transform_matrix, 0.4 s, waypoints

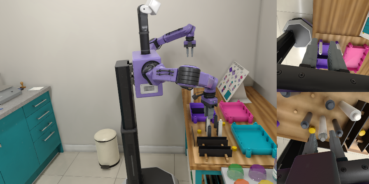R 384 -253 964, -1 0 -100, 26 -97 0, 28. L 440 360 1219, 0 0 -100, 96 -28 0, 25. Base. Camera -27 -1362 1550, 0 94 -33, 100 -4 -9
right matrix: 0.966 0.257 -0.005 0.384 0.257 -0.966 0.001 -0.253 -0.005 -0.002 -1.000 0.964; gripper: 0.028
left matrix: 0.277 0.961 -0.001 0.440 0.961 -0.277 0.001 0.360 0.001 -0.001 -1.000 1.219; gripper: 0.025
base: 0.000 0.000 0.000

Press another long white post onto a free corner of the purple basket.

right matrix: 0.966 0.257 -0.003 0.384 0.257 -0.966 0.001 -0.253 -0.003 -0.002 -1.000 0.961; gripper: 0.000
left matrix: 0.277 0.961 -0.001 0.439 0.961 -0.277 0.001 0.360 0.001 -0.001 -1.000 1.219
